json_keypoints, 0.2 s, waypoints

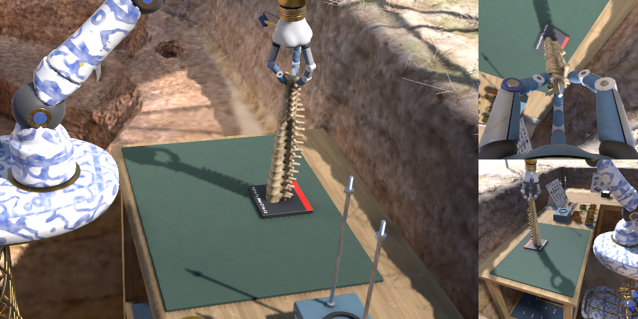R 638 13 364, 11 2 -99, 99 1 11, 35, tips 0 -23 146, 23 13 146, -23 14 146. Base. Camera 48 -1508 1110, 25 82 -52, 96 -26 6
{"arm": {"points": [625.3, 10.6, 483.7, 611.0, 12.4, 361.5, 665.3, 12.8, 367.4], "thumb": [0.0, -22.7, 145.8], "index": [23.4, 13.0, 145.8], "middle": [-22.7, 13.5, 145.9]}, "base": [0.0, 0.0, 0.000]}

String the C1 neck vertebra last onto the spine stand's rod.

{"arm": {"points": [625.4, 10.7, 483.9, 618.5, 12.5, 362.4, 658.1, 12.9, 366.7], "thumb": [0.0, -20.6, 143.8], "index": [18.3, 10.3, 142.8], "middle": [-17.4, 10.8, 142.9]}, "base": [-0.1, -0.1, 0.000]}
